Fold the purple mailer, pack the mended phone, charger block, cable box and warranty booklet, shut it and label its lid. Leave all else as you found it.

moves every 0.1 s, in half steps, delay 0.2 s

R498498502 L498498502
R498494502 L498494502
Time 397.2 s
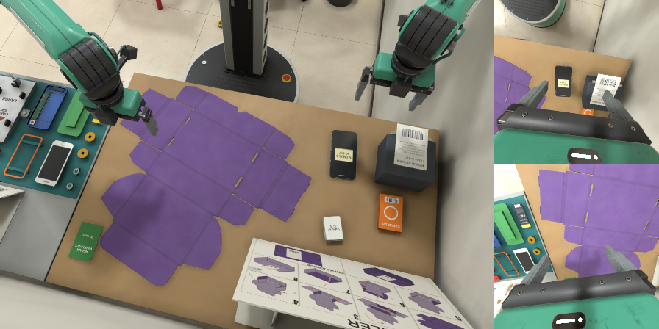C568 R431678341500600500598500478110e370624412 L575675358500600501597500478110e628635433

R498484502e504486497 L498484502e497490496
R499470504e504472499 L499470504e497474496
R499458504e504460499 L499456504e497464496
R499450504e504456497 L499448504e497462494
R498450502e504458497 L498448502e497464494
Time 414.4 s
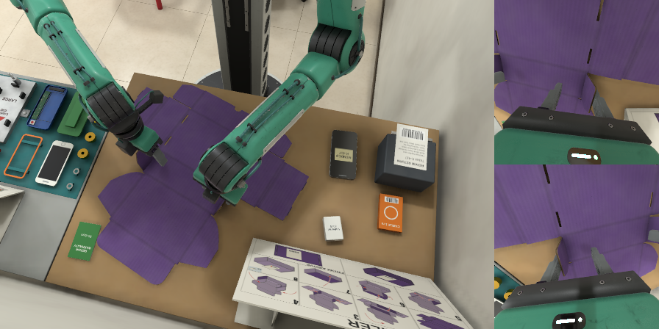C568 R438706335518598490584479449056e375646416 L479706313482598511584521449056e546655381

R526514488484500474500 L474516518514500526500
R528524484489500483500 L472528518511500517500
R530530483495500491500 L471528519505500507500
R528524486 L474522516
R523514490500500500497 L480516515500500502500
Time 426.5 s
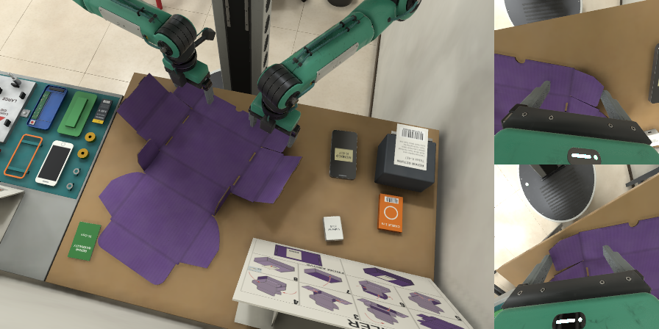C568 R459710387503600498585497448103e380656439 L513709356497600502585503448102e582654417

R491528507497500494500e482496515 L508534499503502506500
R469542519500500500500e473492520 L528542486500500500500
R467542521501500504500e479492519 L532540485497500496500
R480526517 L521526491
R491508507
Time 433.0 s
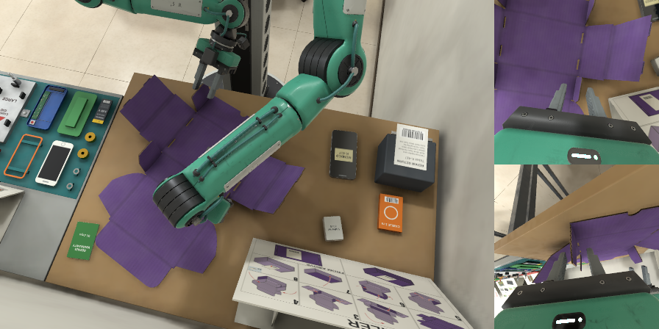C568 R466705383458567439583500444041e398661436 L481697305522592534583500444040e538636353

R503500506478500516500e522508537
hold
hold
hold
hold
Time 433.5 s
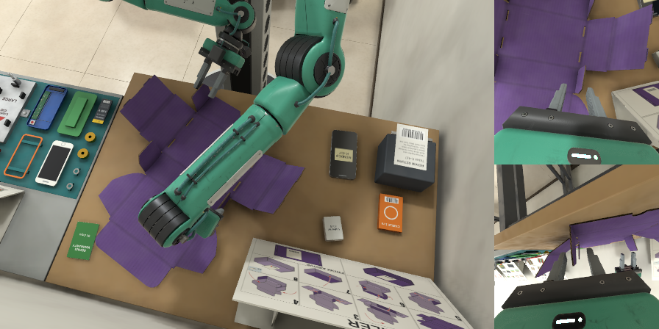C568 R466705383451550428583500444041e404663444 L478698302524590536583500444040e526630349

hold
R496500499489500506500e506502511 L503512510504500497500
R493500495479500511500e512504524 L509530517507500495500
R491502493478500514500e516506528 L509538519509500495500
R491500491478500516500e516504526 L509536519507500495500
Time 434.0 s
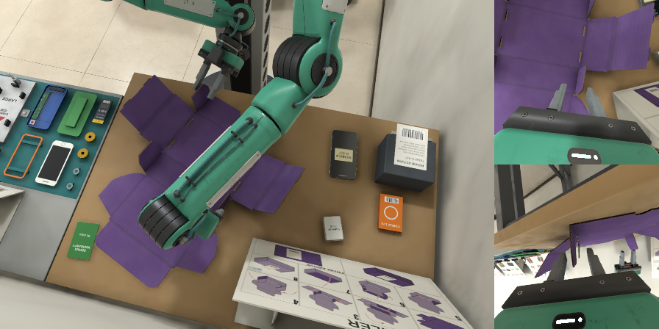C568 R465705382450545426583500444041e404663445 L478701302525589538583500444040e525630349

R491500491478500516500e518504524 L507534519507502495500
R493500493480500513500e517502520 L509532517507500495500
R495500497485498508500e512502512 L504520512505500495500
hold
R500500502500500500500
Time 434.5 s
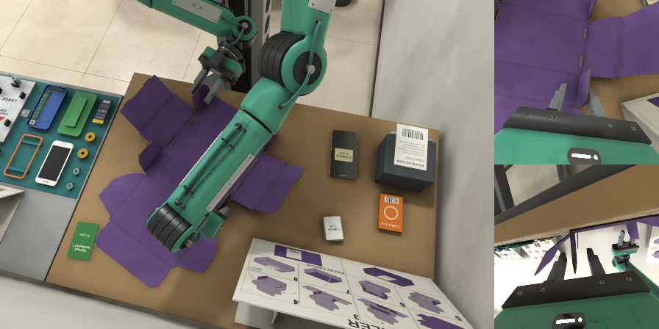C568 R463706380445524420583500444041e409664451 L481711306530584545583500444040e518630350

hold
hold
R500498502500500500460 L503498504498500500460
hold
hold
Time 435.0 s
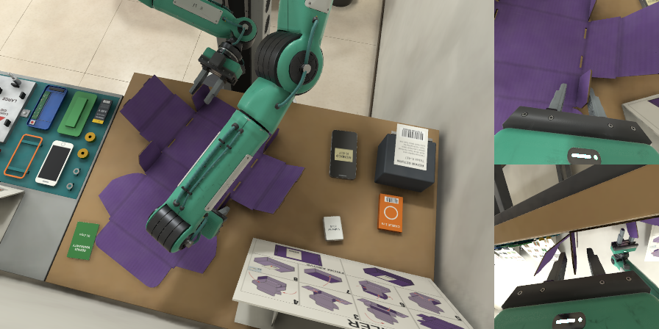C568 R463706380445523419583500444040e410664452 L481711306531584545583500444040e517630350

hold
R500498500502500498500 L497498505500500502500
R497496496513498490500 L499494506489500510500
R495494491524498482500 L503490508478500516500
R494492489529498479500 L508488511472498518500
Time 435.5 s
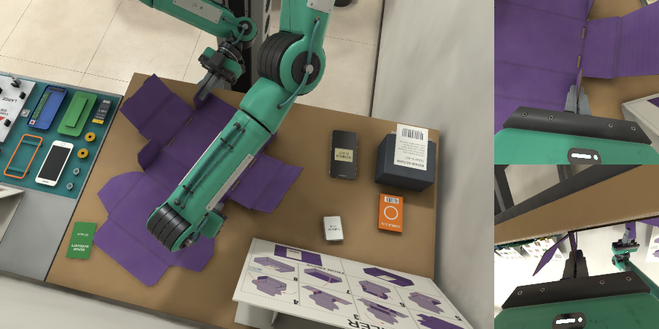C568 R463706380445525420582500443002e410664452 L481711306530585543583499444002e518630350

R492494487531498479500 L505488509473498520500
R487494484531498479500e471496494 L499490508473500520500
R481496483531500479500e470496490 L495490507471500521500
R479498481531500477500 L493490507471500521500
R479498483531500477500 L493492507473500520500
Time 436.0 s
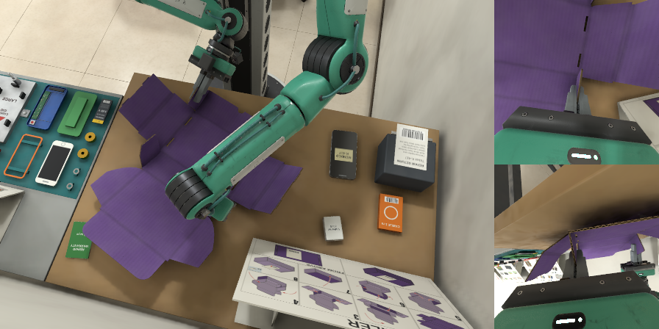C568 R460705376453555431583501444002e403664454 L482708308514597520583499444002e540640358

R479498483531500479500 L493492507472500518500
R479500483531500479500 L493494507472500518500
R479502481531500477500e479494481 L493494507471500521500
R479504483531500479500 L495494507471500521500
R477506481531500479500 L495494509471500521500
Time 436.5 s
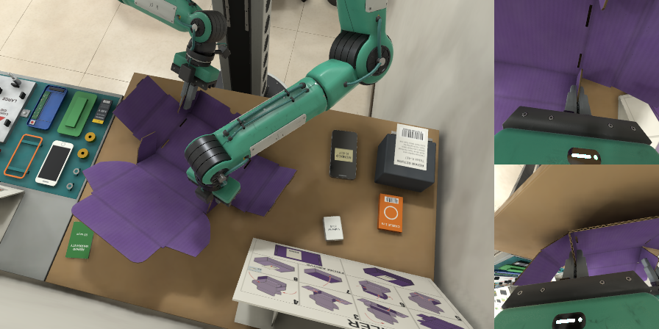C568 R454705371467581451583501444002e397663452 L480707310497600494583499444002e555645367

R479506483531500479500 L495496509473500520500
R479506485531500479500 L495498509473502520500
R479508485531502479500 L495498509471502519500
R479510485531502479500 L493498509471500521500
R479510485533502479500e493494467 L493500509467500521500
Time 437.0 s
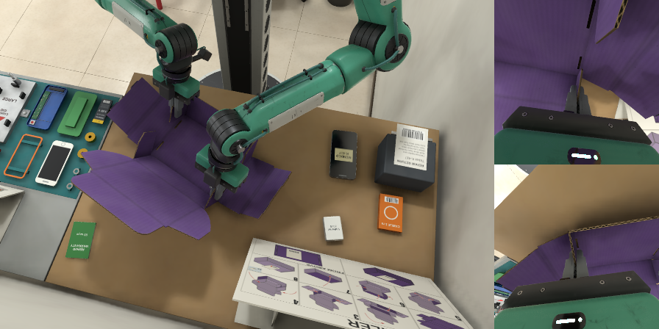C568 R448706367484596477583500445002e394661447 L479706311479593469583500444002e567649378

R479510485531502479500 L496502511467502521500
R480512487531502479500 L495502509467502521500
R480512487531500479500 L495504509467502523500
R482512491529500481500 L495506509467502523500
R489508494518502487500 L500506510465502522500
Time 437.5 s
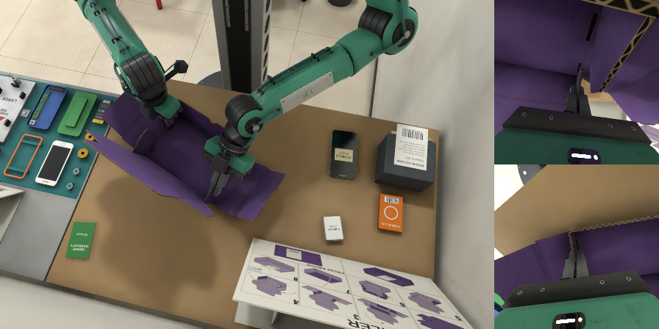C568 R443709363504600506583500444002e393660439 L477707313463574444583499445002e574653393

L504506512469500521500
L506506511480500513500
hold
R502496500501500496500
hold
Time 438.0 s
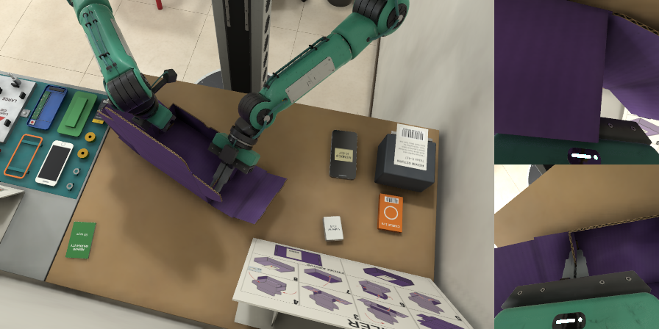C568 R441711362510598516583501444002e393659435 L477707315453554430583501444002e574657409

R502496500501500496534
R502496500
hold
hold
R498492502498500500514 L502510502494500503500
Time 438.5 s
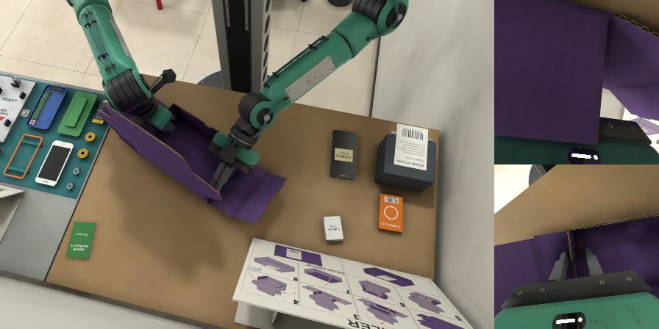C568 R441711361512598517583500444036e394659434 L477707315453554430583500444002e573657410

R496458501487500508500
R492422501476500516514
R477412506471500521500
R457424511471502521500
R431444515471500519500
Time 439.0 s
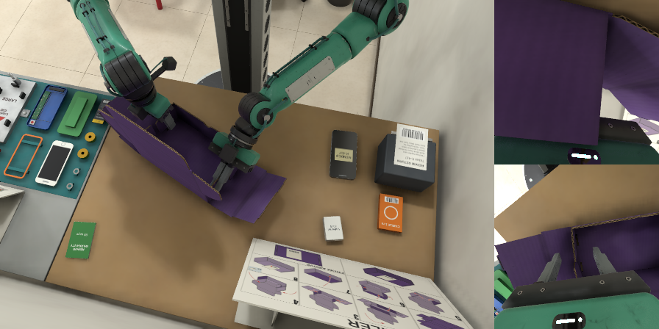C568 R440700361504600506583500444064e391659436 L477707315452553430583500444002e574657410

R410462518472500518500
R398472522472500518500e412470558
R398478522472500518500e412464562
R398492524472500518500e418460571
R402506523476500516500e426456574
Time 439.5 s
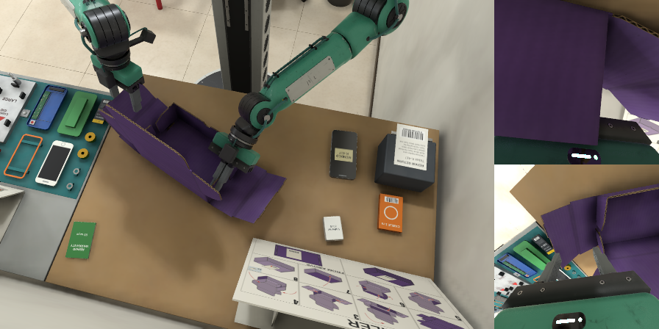C568 R419688366487597479583500444064e374655448 L477707315452554430583500444002e574657410

R403516525478500516500e433450575
R409526524480500513500e442452570
R446554514487500508500e475476546
R484574502e507502519
R522554486e529524491
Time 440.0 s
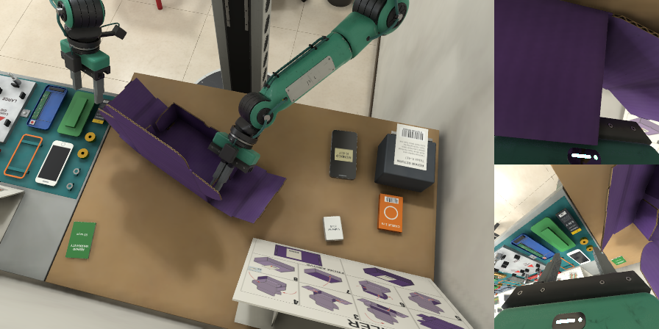C568 R393692372474588461583500444064e355642467 L477707315452554430583500443002e574657410

R543516475e536532472
R552480470e537530462
R554460469e536526456 L504508499
R554454467e537526452
R555456465e540526447
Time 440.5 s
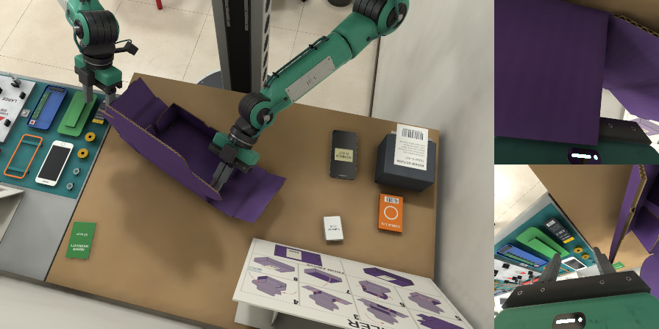C568 R401699367473588460583500444064e361647465 L477707315452554430583500443002e574657410

R559462463e546526444
R561470462e550524444
R561480462e550522446
R557488465e549518450
R555496465e548514454
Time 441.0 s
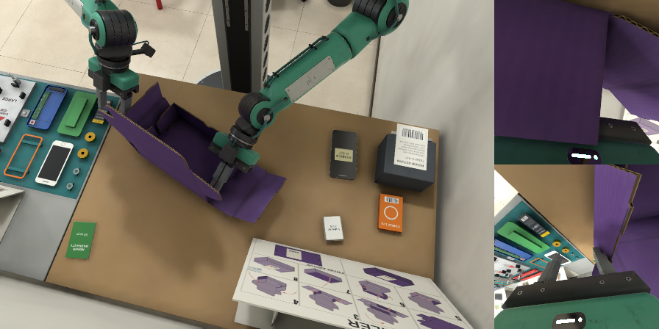C568 R416689357473588460583500444064e372654452 L477707315452554430583500444002e574657410

R554502467e546512458
R550510470e543510463
R550520470
R543534475
R533544481498500500503
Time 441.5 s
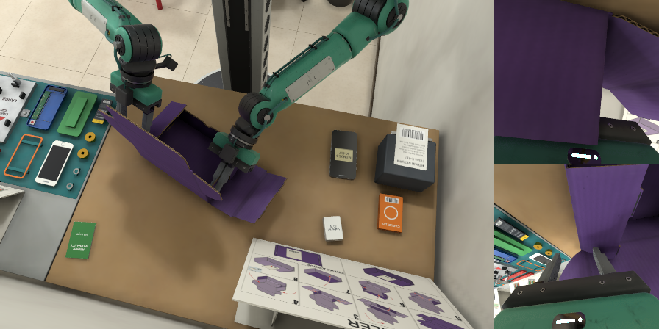C568 R429690347473588460583500444064e384658440 L477707315453554430583500444002e574657410

R521550489
R513554494
R500552502
R491548507e493500507
R485538510
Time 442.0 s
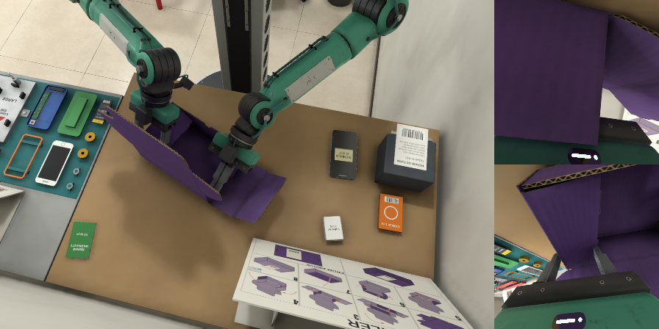C568 R436703343473587460583500444067e392659437 L477707315453554430583500444002e574657410

R483528511500500500493
R482522513
R482516513502500500480
R483508509
R489502506500500502481
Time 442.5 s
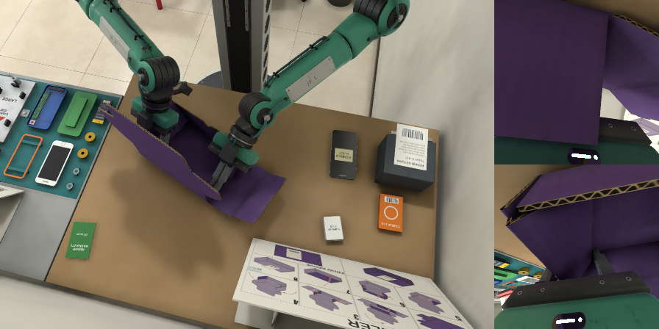C568 R433712345473587459583499444051e390660440 L477707316451553431582501443002e574657410

R492496503
R492494503500502502471
R494494503
hold
hold
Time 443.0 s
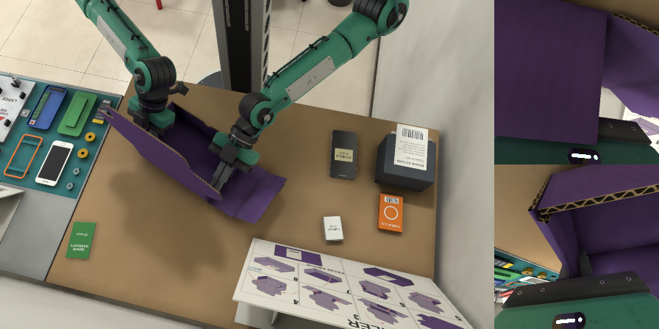C568 R431712347472588460583501444009e389659441 L477707315452554430583501444002e574657410

hold
hold
R506506499497498496506
R506518499
R504526499
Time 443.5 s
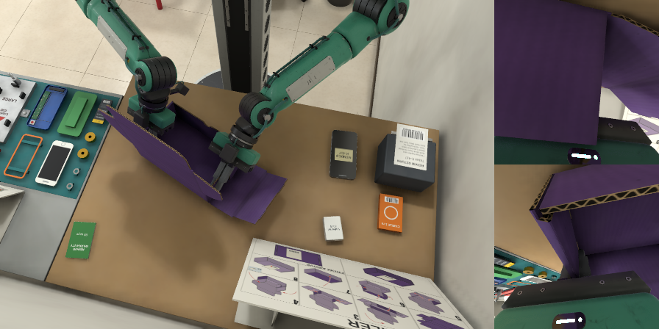C568 R431712347471587461583502444008e389659441 L477707315452553430583500444002e574657410

R502534502
R503542504
R503548504498500500506
R501546504
hold
